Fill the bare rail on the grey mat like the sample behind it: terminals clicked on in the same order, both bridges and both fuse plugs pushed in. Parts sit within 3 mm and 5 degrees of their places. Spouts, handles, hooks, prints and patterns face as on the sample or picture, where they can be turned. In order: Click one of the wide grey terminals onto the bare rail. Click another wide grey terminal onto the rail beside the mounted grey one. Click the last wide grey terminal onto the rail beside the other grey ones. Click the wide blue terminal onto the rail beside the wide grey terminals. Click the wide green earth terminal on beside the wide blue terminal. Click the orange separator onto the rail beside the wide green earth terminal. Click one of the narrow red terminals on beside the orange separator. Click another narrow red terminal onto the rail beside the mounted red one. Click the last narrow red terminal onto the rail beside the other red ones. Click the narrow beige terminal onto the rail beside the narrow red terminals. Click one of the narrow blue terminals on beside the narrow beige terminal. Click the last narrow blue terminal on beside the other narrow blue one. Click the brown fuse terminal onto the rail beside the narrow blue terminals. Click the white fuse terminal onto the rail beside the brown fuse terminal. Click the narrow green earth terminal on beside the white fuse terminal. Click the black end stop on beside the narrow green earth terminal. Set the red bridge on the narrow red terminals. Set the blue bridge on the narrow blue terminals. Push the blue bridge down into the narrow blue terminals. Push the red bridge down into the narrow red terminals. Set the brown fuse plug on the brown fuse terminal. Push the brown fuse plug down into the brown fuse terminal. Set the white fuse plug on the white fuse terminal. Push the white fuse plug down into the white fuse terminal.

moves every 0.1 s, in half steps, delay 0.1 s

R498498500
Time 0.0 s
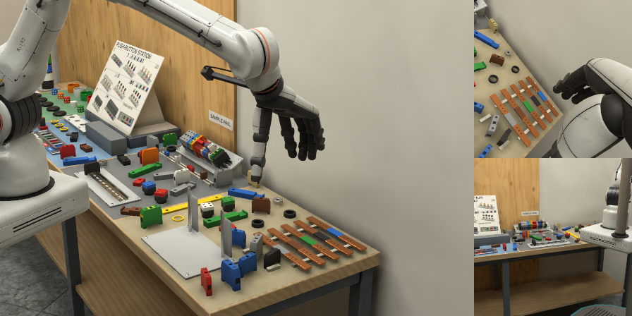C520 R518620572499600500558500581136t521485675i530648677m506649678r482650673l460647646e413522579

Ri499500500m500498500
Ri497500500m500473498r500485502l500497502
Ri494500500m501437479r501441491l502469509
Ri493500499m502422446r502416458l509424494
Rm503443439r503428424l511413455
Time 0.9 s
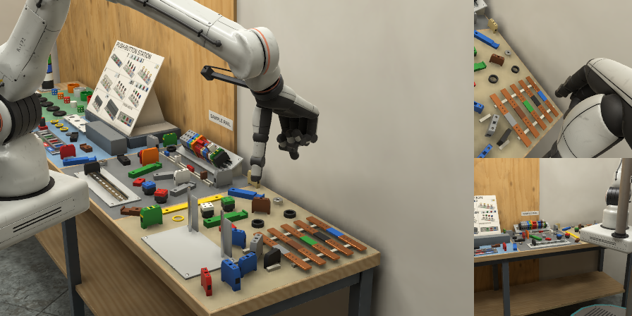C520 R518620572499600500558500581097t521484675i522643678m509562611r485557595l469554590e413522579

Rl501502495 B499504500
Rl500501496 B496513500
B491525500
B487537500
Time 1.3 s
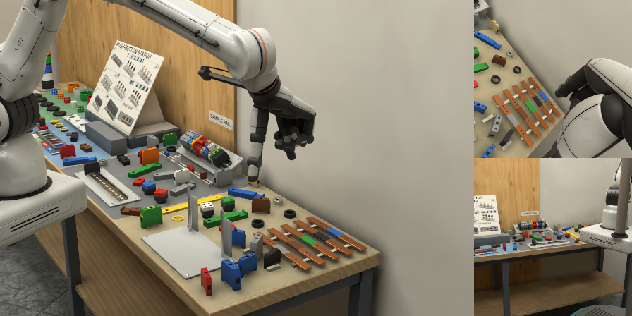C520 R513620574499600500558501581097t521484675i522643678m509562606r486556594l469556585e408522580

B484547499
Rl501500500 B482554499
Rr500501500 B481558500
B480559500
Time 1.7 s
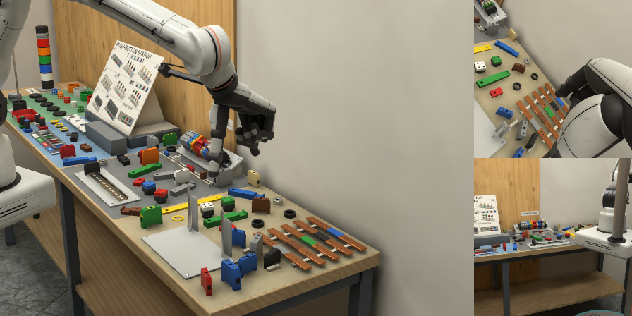C520 R489619580499600500558500581097t521484675i522643678m509562606r486557594l470556585e385522587

B481558499
B482554499
B484546500
B487537500
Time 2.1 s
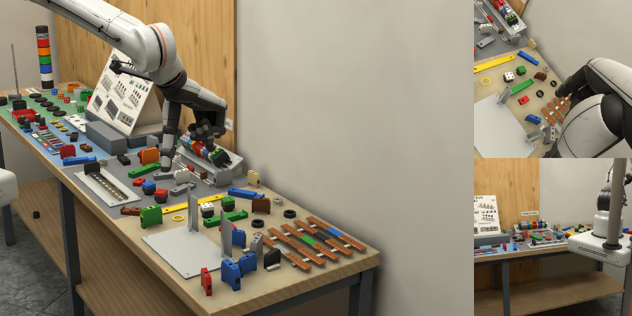C520 R466619587500600500558500581097t521484675i522643678m509562606r486557594l470556585e362522594

B492526500
B496514500
hold
hold
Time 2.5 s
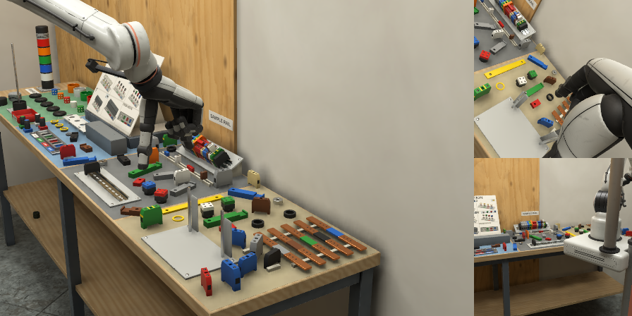C520 R458619590500600500558500581097t521484675i522643678m509562606r486557594l470556585e354522597

hold
hold
hold
R498502500
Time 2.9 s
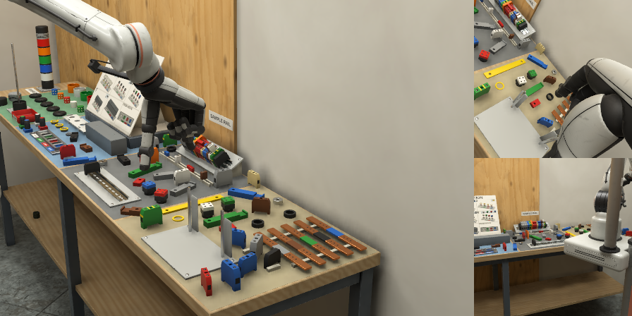C520 R459620589499600500558500581097t521484675i522643678m509562606r486557594l470556585e355522596

R498510500e500512500
R498524502e498526500
R497534503e498538500
R496544501e500542500
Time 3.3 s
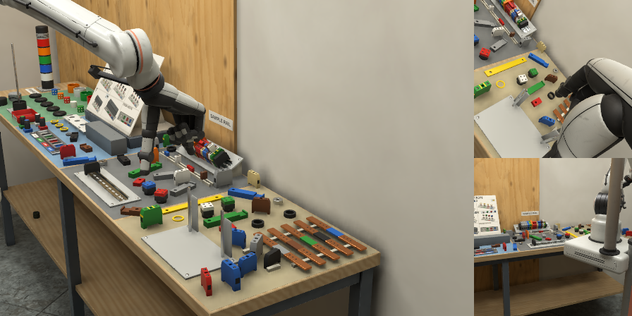C520 R459625589499600500558500581097t521484675i522643678m509562606r486557594l470556585e355527596

R498552500e504544499
R498548500e504542499
R498540502e500540500
R498534502e498540500
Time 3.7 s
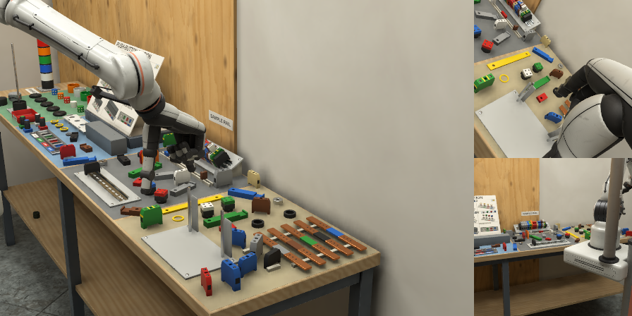C520 R459635589499600500558500581097t521484675i522643678m509562606r486557594l470556585e355536596

R498536500e500540500
R498540500e500540500
R498538500e500540500
R498538500e500540500
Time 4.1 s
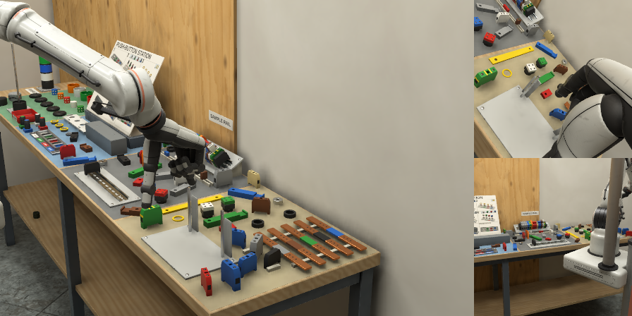C520 R459645589499600500558500581097t521484675i522643678m509562606r486557594l470556585e355545596

R498536500e500540500
R498538500e500542500
R498538502e500542500
R498540502e500542500
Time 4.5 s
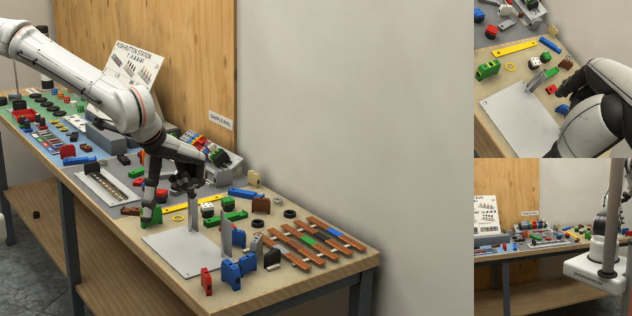C520 R459653589499600500558500581097t521484675i522643678m509562606r486557594l470556585e355554596

R498540500e500542500
R498538500e500542500
R498532500e498540500
R498520500e496532501
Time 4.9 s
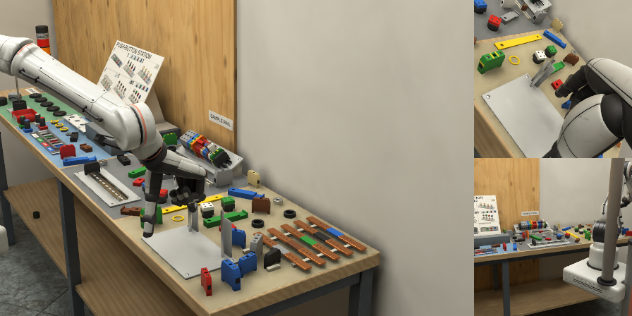C520 R459661589499600500558500581097t521484675i522643678m509562606r486557594l470556585e355563596

hold
hold
hold
hold
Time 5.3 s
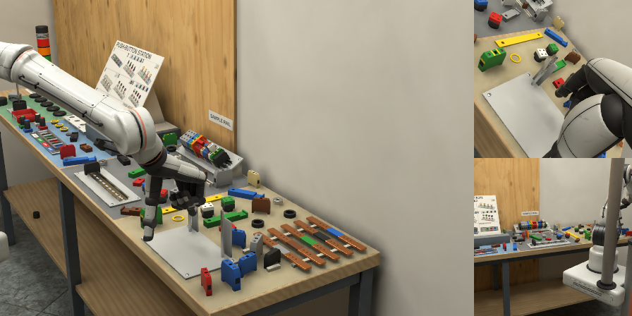C520 R459662589499600500558500581097t521484675i522643678m509562606r486557594l470556585e354565596

hold
R498484502t500503501i499499500
R499464504500502500500t500508501i499494500
R503440514500504500500t500511501i500491500
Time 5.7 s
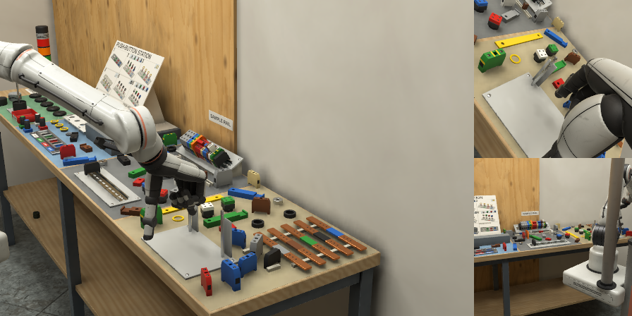C520 R459659590499600500559500581091t522487676i521638679m509562606r486557594l470556585e353564597

R505430530500506500500t500512501i500493499
R511436559500506500500t500512500
R519450584500506500500t500512500i500495499
R522472597500508500500t500511500i500491500
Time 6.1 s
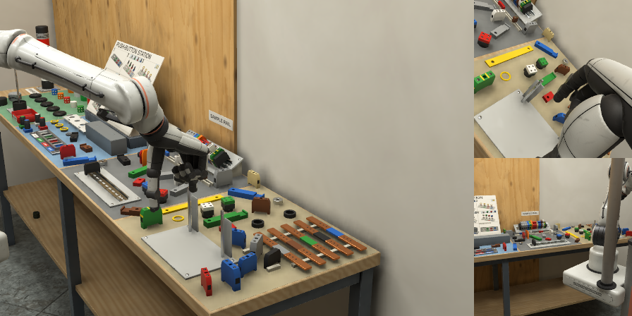C520 R462646601499600500563501578071t522503677i521630678m509562606r486557594l470556585e350561602

R522486604500510500500t500511500i500490500
R522496606500510498500t500511500i500490500
R522498606502510498500t500510500i500490500
R522500606502510498500t499500500i500499500
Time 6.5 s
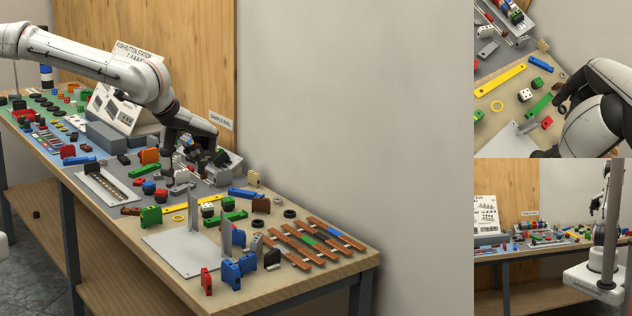C520 R467644623499600499568501573052t522517677i521617678m509562606r486557594l470556585e349560609

R524498605502510498500t500509499i501490499m500500497r500500498l500500498
R523500608502510498500t500502500i500497500m501500500r500500501l501500500
R522500606502510498500t500504500i500497500m500500501r500500501l501500500
R522500604502512498500r500500501l500500501
